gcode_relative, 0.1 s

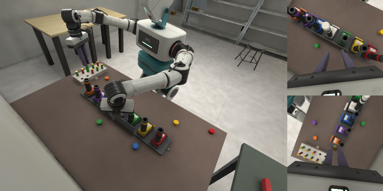R 540 -110 247, -7 12 -99, 86 51 0, 16. L 562 306 167, -19 -23 -95, -77 63 0, 50. Base. Camera 779 674 747, -50 -51 -70, -77 63 9

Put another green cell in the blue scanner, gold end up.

T1 G91 G1 X-1.9 Y24.3 Z1.4 A-0.2 B-0.2 C-3.6 S0.0
T2 G91 G1 X-2.4 Y13.1 Z-12.9 A0.9 B-0.6 C0.8 S49.9
